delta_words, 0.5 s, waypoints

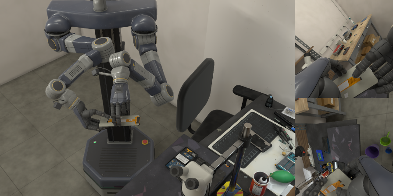R -185 943 927, 100 5 -7, -8 93 -36, 21, tips 15 29 124, 21 65 125, 4 64 125, -12 65 122, -28 67 109. L -137 934 931, 4 95 -31, 3 31 95, 62, tips 15 -9 125, 23 -84 126, 6 -87 126, -10 -43 56, -22 -42 51. Camera 2074, -1 66 75, 100 2 0

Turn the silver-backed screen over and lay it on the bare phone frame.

R right 8 near 2 tipaway 1 close 5t500504500i500496500m500495500r500495500l500495500 L left 1 up 1 away 1 tipaway 0 close 14t501483499i499508500m500510499r500501500l501501501
